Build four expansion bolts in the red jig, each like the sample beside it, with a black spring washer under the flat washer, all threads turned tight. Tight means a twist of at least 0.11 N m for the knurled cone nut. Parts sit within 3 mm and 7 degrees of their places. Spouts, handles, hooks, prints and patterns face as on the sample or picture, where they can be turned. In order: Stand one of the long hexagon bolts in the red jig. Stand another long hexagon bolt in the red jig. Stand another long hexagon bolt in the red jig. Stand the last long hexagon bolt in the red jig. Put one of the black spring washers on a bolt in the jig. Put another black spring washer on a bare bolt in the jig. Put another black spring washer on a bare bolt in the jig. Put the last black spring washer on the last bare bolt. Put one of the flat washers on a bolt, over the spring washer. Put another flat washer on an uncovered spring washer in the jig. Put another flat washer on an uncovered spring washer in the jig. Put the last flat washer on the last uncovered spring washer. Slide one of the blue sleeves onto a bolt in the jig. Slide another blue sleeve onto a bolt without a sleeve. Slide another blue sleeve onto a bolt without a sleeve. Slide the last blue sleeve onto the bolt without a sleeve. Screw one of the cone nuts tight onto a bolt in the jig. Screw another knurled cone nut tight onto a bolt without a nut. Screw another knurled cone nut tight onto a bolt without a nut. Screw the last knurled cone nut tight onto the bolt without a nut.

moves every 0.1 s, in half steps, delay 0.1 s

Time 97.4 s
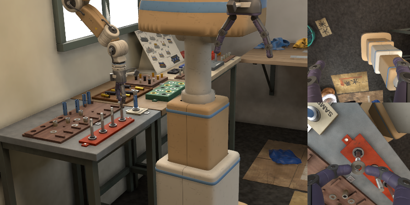C518 R462642693500600500531500405021t500480630i500518630e421533707 L559559537500600500416500554126t500575646i500426647e610481527

R501512502
R503520501
R503530501
R503536501
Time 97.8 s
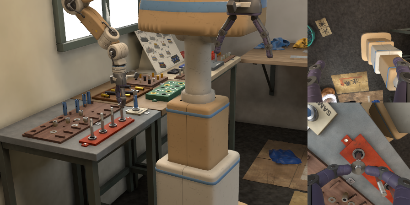C518 R462646693500600500531500405021t500480630i500518630e422535705 L559559537500600500416500554126t500575646i500426647e610481527

R503538501
R501536502
R501536502
R501532502
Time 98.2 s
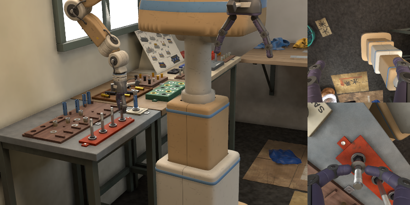C518 R462655693500600500531500405021t500480630i500518630e424541703 L559559537500600500416500554126t500575646i500426647e610481527

R503522501
R501512502
hold
hold
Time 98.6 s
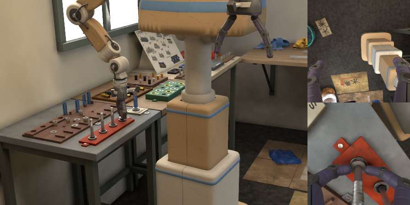C518 R462660693500600500531500405021t500480630i500518630e426545701 L559559537500600500416500554126t500575646i500426647e610481527

hold
Rt500503499i500496499
Rt500501500i500499500
Rt500499500i500501500
Rt500496500i500503500
